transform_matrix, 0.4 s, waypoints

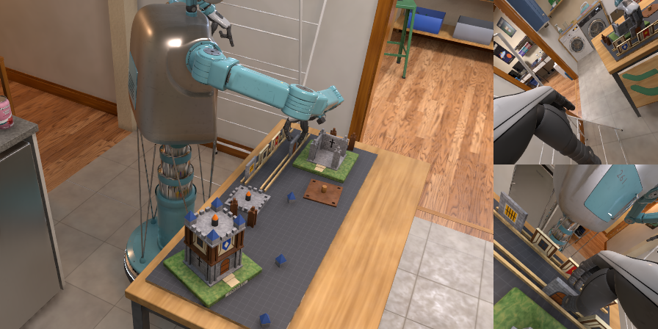R 413 -201 84, -1 0 -100, -70 72 1, 21, tips 15 29 125, 24 64 125, 6 65 125. L 288 392 234, 0 0 -100, -92 39 0, 64, tips 15 8 124, 15 -100 126, 6 -43 74. Base. Camera -339 -1626 1059, 30 76 -57, 94 -32 7
right matrix: -0.716 -0.698 -0.005 0.413 -0.698 0.716 0.003 -0.201 0.002 0.006 -1.000 0.084; gripper: 0.021; thumb: 0.015 0.029 0.125; index: 0.024 0.064 0.125; middle: 0.006 0.065 0.125
left matrix: -0.390 -0.921 -0.002 0.288 -0.921 0.390 0.000 0.392 0.001 0.002 -1.000 0.234; gripper: 0.064; thumb: 0.015 0.008 0.124; index: 0.015 -0.100 0.126; middle: 0.006 -0.043 0.074
base: 0.000 0.000 0.000

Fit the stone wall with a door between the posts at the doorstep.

right matrix: -0.716 -0.698 -0.004 0.413 -0.698 0.716 0.002 -0.201 0.001 0.004 -1.000 0.078; middle: 0.007 0.065 0.125
left thumb: 0.015 0.007 0.124; index: 0.015 -0.101 0.126
